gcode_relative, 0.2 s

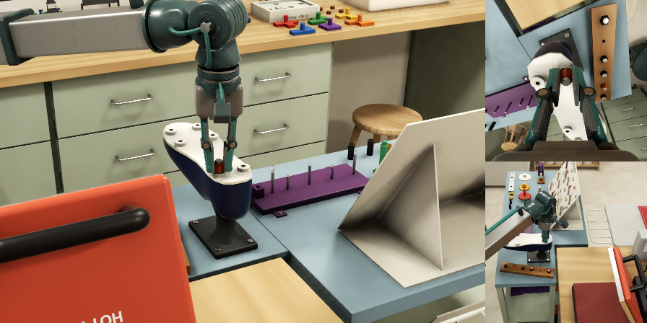R 650 -698 170, 0 0 -100, -94 34 0, 15. Base. Camera 215 -1620 667, 41 80 -44, 89 -46 1

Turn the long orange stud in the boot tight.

G91 G1 X0.0 Y0.0 Z0.0 A0.2 B0.1 C-23.8 S0.0
